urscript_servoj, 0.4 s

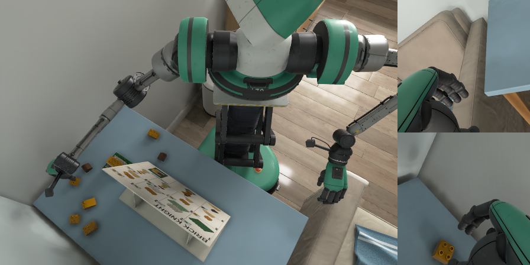R joints 7 50 17 71 10 -85 81, 349 -717 798, 1 0 -100, -25 -97 0, 46, tips 15 16 124, 23 77 126, 7 77 125, -10 41 65, -22 40 59. L joints 47 92 -88 139 -6 -42 91, 353 269 814, 16 -3 -99, -98 9 -17, 46, tips 15 -17 124, 21 -77 125, 4 -78 125, -12 -78 122, -27 -80 109. Torso joints 265. Base. Camera 630 -124 1782, -46 -7 -89, -7 100 -4
servoj([0.1289, 0.8743, 0.2987, 1.2377, 0.1753, -1.4751, 1.4091]) # right
rq_move(133) # right
set_thumb([0.015, 0.016, 0.124]) # right
set_index([0.023, 0.077, 0.126]) # right
set_middle([0.007, 0.077, 0.125]) # right
set_ring([-0.010, 0.041, 0.065]) # right
set_little([-0.022, 0.040, 0.059]) # right
servoj([0.8189, 1.6142, -1.5446, 2.4185, -0.1018, -0.7312, 1.5919]) # left
rq_move(134) # left
set_thumb([0.015, -0.017, 0.124]) # left
set_index([0.021, -0.077, 0.125]) # left
set_middle([0.004, -0.078, 0.125]) # left
set_ring([-0.012, -0.078, 0.122]) # left
set_little([-0.027, -0.080, 0.109]) # left
set_torso([0.265])
set_base([0.000, 0.000, 0.0000])

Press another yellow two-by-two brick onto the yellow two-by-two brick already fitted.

servoj([0.1188, 0.8859, 0.3185, 1.2098, 0.1849, -1.4480, 1.3877]) # right
set_index([0.023, 0.076, 0.126]) # right
set_little([-0.021, 0.040, 0.059]) # right
servoj([0.8189, 1.6141, -1.5444, 2.4171, -0.1011, -0.7295, 1.5918]) # left
rq_move(133) # left
set_thumb([0.015, -0.016, 0.124]) # left
set_index([0.021, -0.078, 0.125]) # left
set_base([0.006, 0.010, 0.0001])
